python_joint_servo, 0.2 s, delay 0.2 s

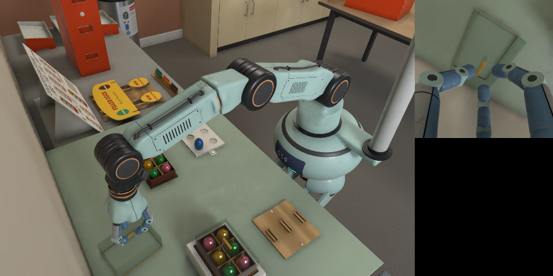R joints -5 54 38 -1 74 -93, 676 63 101, 6 1 -100, -14 99 0, 27, tips 0 -21 146, 19 11 147, -19 11 147. Torso joints 214. Base. Camera 759 506 800, -42 -61 -68, -84 55 3
arm.servo_j([-0.091, 0.940, 0.669, -0.016, 1.292, -1.620])
arm.gripper.move(0.027)
arm.move_thumb(0.000, -0.021, 0.146)
arm.move_index(0.019, 0.011, 0.147)
arm.move_middle(-0.019, 0.011, 0.147)
torso.move(0.214)
base.move(0.000, 0.000, 0.000)

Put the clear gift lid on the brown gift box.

arm.servo_j([-0.089, 0.949, 0.658, -0.009, 1.295, -1.650])
arm.move_thumb(0.000, -0.022, 0.146)
arm.move_index(0.018, 0.011, 0.147)
